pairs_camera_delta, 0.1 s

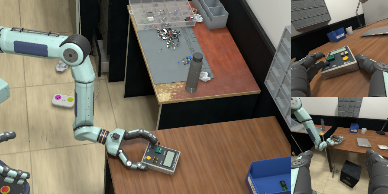R -431 197 1568, 79 8 60, 38 71 -60, 152, tips 0 -92 177, 15 90 178, -15 90 178. L 8 229 1932, 94 34 -3, -32 84 -43, 95, tips 0 59 177, 15 -58 178, -15 -58 178. Camera 1593, 8 -69 -72

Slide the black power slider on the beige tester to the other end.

R: position x=+0 y=+0 z=+0 | L: position x=+0 y=+1 z=-1 rotation rx=+1.0 ry=+0.1 rz=+0.1 grip=-2 thumb thumb_x=+0 thumb_y=+4 thumb_z=+0 index index_x=+0 index_y=+5 index_z=+0 middle middle_x=+0 middle_y=+5 middle_z=+0
